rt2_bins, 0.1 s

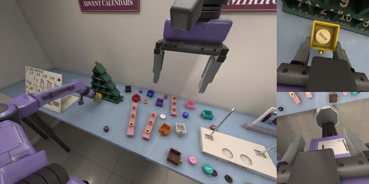R 358 22 1338, 0 0 -100, 0 -100 0, 94. L 557 589 926, 47 4 -88, 9 -100 0, 53. Base. Camera 130 33 1469, 72 30 -62, 38 -93 0

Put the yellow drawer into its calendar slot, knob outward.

0 128 128 128 128 128 128 0 128 131 127 127 127 126 118 128 128 128
